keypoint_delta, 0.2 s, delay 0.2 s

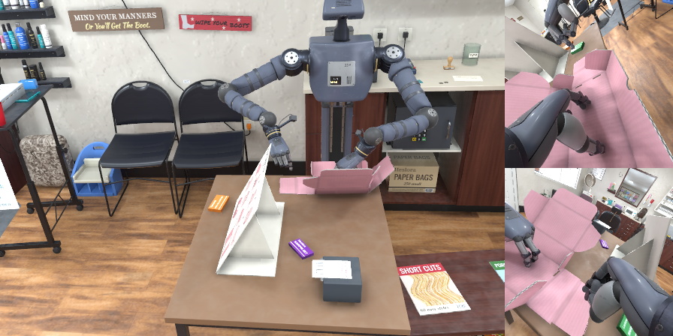R 94 942 1639, 27 95 -14, 11 -18 -98, 0, tips 21 44 80, 18 48 125, 6 43 75, -10 40 67, -22 38 60. L 320 1012 1623, 0 100 -1, 98 0 19, 79, tips 15 0 125, 23 -96 126, 6 -92 125, -10 -41 65, -21 -39 59. Base. Camera 1828, -3 49 87, 100 6 0

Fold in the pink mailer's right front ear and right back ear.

R500500498498502510501499490t496479537i497537503m500500500r500500501l500500500 L504515500505499503496500502t500502500i500500500m501496501r500500500l500500500 B500500500
